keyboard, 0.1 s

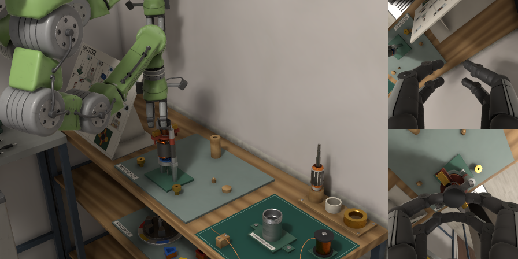R -138 737 1458, 0 100 0, 2 0 -100, 28, tips 19 -20 131, 18 24 131, -18 5 130, -18 -4 131. L -148 592 1782, 1 100 0, -1 0 100, 33, tips 18 25 146, 18 -24 146, -18 -25 147, -18 24 147. Base. Camera 927, -2 46 89, 100 5 0

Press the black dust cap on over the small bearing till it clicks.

R> f4 x15
